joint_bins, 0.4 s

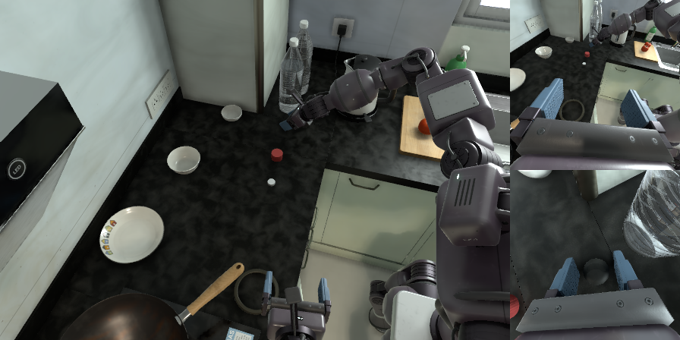R joints 65 94 -66 92 45 -28 -110, 729 -577 23, 64 -18 -75, -27 -96 0, 57. L joints 16 109 21 132 -8 28 -77, 549 181 354, 20 -93 -30, -98 -19 -8, 94. Torso joints 109. Camera 538 435 1050, 19 -57 -80, -96 -29 -2

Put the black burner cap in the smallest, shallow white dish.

128 128 128 128 128 128 128 46 128 128 128 128 128 128 128 255 128
